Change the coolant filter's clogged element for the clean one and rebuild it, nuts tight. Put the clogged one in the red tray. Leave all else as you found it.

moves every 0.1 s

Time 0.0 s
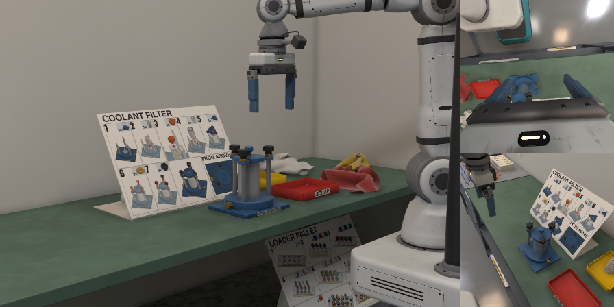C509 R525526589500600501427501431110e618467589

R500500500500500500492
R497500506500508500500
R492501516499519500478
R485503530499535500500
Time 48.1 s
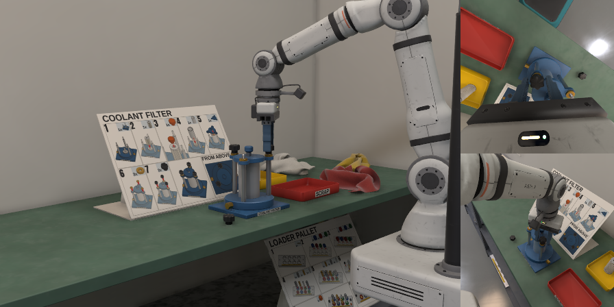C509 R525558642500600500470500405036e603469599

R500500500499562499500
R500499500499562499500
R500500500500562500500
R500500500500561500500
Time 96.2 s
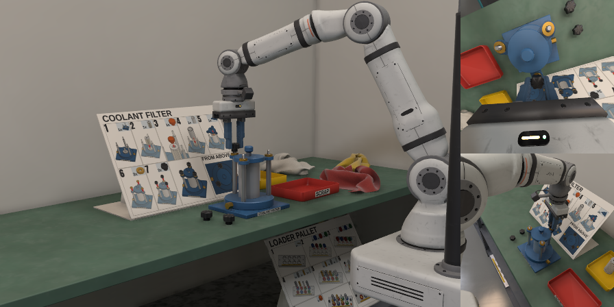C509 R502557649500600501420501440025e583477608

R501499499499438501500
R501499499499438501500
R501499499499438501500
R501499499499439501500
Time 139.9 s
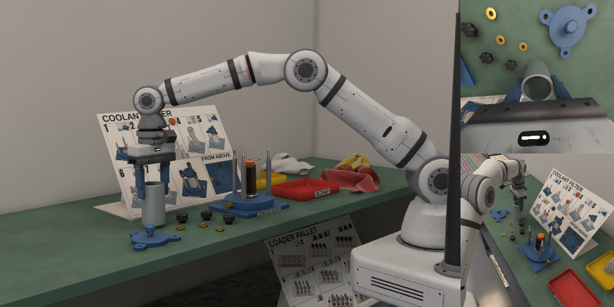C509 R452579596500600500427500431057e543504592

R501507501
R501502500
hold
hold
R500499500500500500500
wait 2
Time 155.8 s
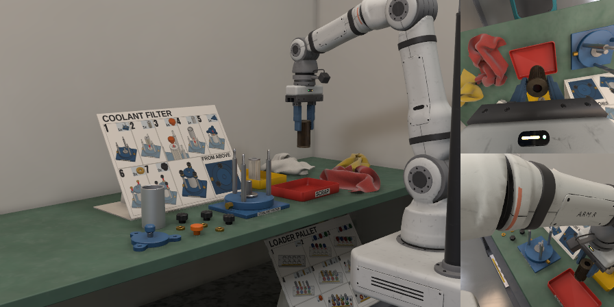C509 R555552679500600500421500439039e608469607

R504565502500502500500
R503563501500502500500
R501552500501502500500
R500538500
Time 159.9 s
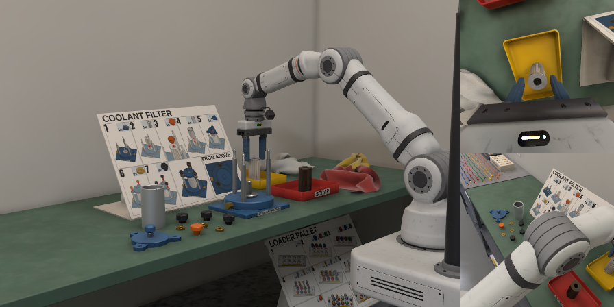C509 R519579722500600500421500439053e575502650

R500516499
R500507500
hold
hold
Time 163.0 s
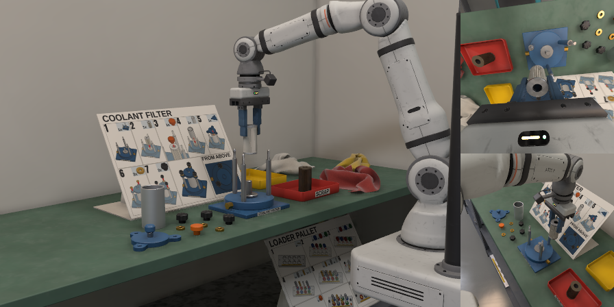C509 R513550648500600501426501432039e592473605

R497538455
R498537472499499500500
R499528488
R500515497
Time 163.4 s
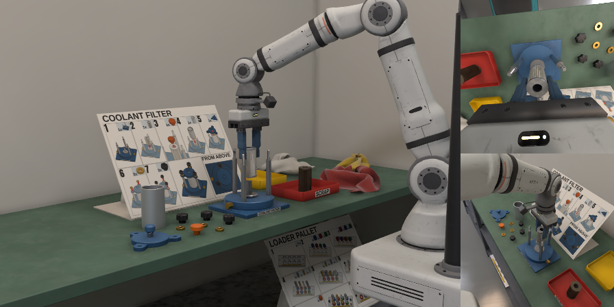C509 R512563638500600500427500431039e592472602

hold
hold
hold
R500500501
R500502501
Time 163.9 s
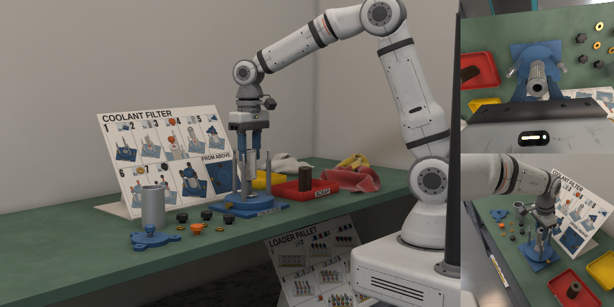C509 R512564638500600500427500431039e591473603

R500504501
R500506501
R500506501
R500505500
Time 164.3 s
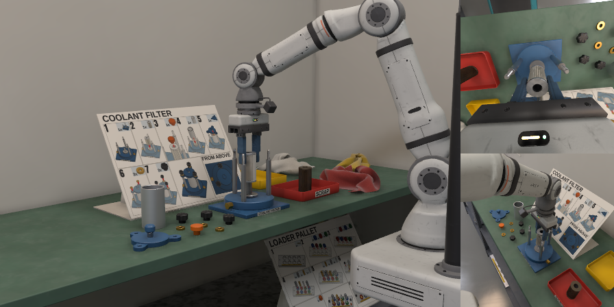C509 R512566639500600499427499431039e591473603

R500506501501500500500
R500506501
R501506501
R501506501
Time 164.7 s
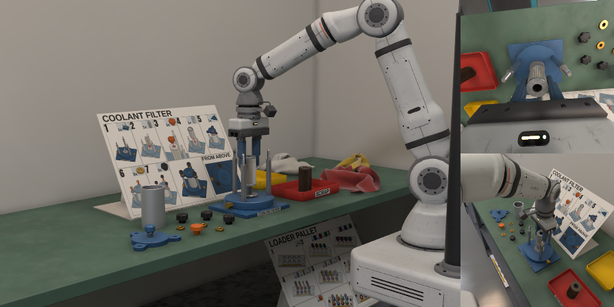C509 R512569639500600500427500431039e590473603

R501505501
R501505501
R501506501
R501506501
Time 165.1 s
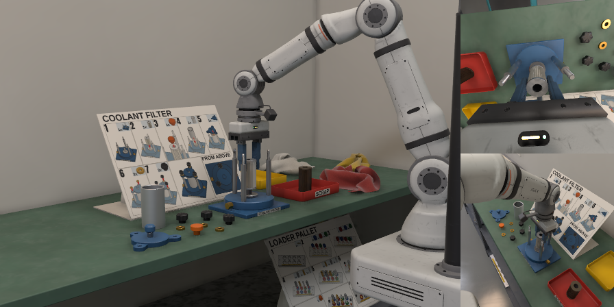C509 R512571638500600500427499431039e589473604

R501506501
R501506501
R501506501
R501506501
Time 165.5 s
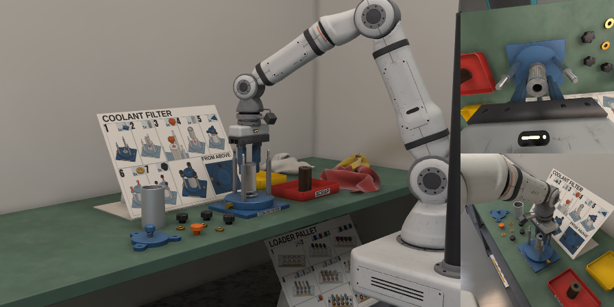C509 R512573638500600500427499431039e588474604

R501505501
R501503501
hold
hold
R500500500500500500500
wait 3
R500500500500500500514
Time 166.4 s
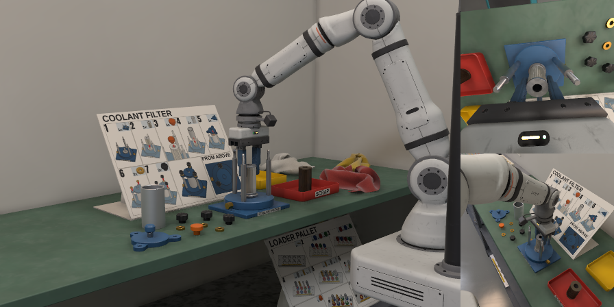C509 R512574638500600500427500431039e588474604

hold
hold
hold
R501496500
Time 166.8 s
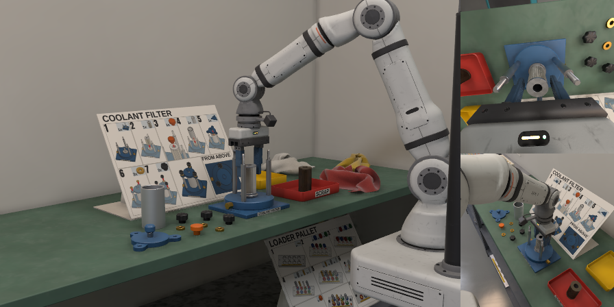C509 R512574638500600500427500431053e588474604

R501488501
R500479501
R500474501
R499470500
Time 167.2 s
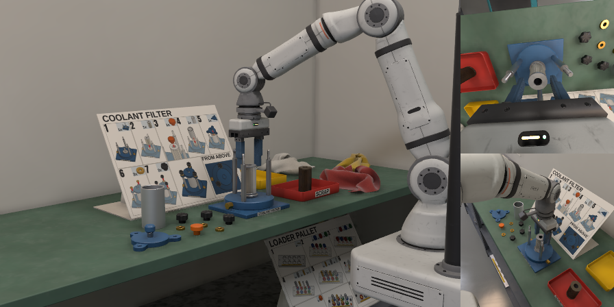C509 R512567639500600500427500431053e590473603

R499464498
R497460494
R492461485
R485469473500499499497
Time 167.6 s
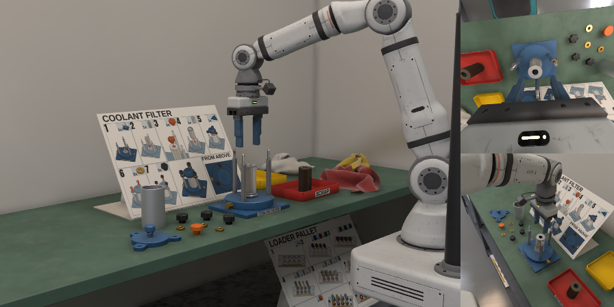C509 R511552636499600500427500432053e594471601

R477484458
R472496448
R469501442500500500497
R469503440
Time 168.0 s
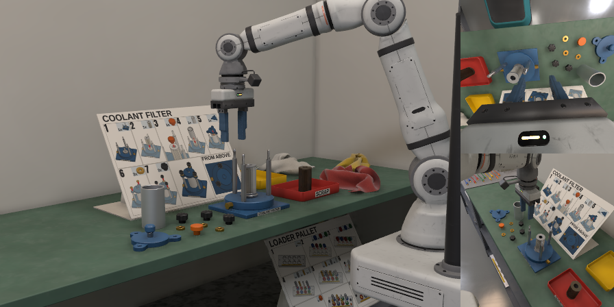C509 R500548617501600501428501431049e589473596

R469509440
R469517442499500501497
R471528445
R474539451
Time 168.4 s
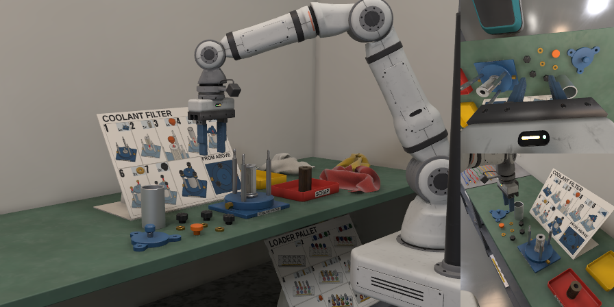C509 R487554593500600501428501431046e578477590

R479550460
R484557471
R490561481
R494558489500501500497
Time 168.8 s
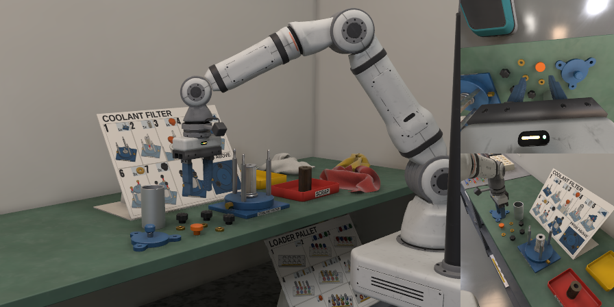C509 R480576580500600501428500431046e566483585

R498545495
R500529499
R501513500
hold
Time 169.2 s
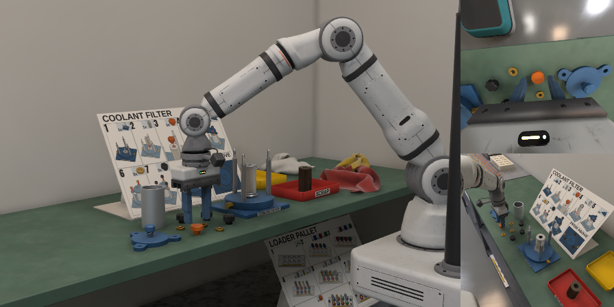C509 R479590579500600501427501431043e561487585

hold
hold
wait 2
R499506500500500500497
R499512501
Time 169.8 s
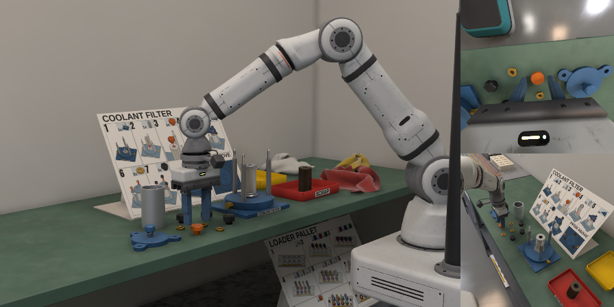C509 R479591579500600501427500431040e561487584

R499513501
R500508500
hold
hold
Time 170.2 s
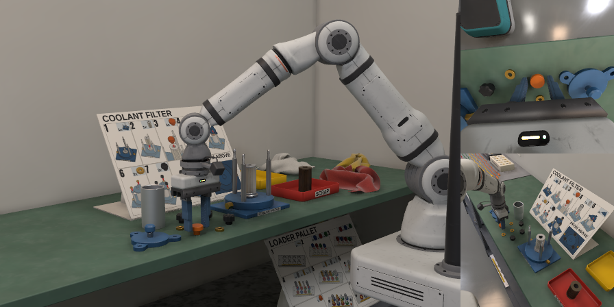C509 R479594579500600501427500431040e559489584

hold
R500500500499500500482
hold
R500500501500500500500
hold
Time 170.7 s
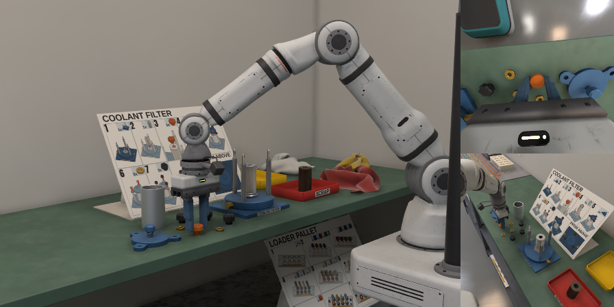C509 R479594579500600500427500431029e559489585

hold
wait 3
R500490500
R500479500
R500462500
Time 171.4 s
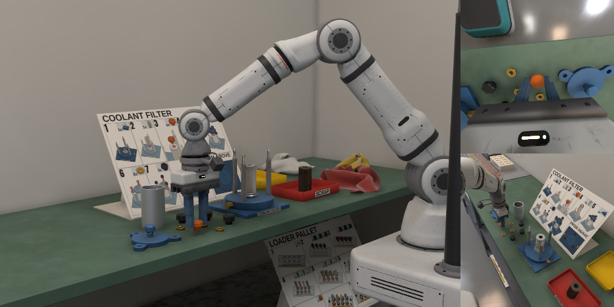C509 R479590579500600500427500431028e561487585

R500450500
R500441501
R501438502
R502438505
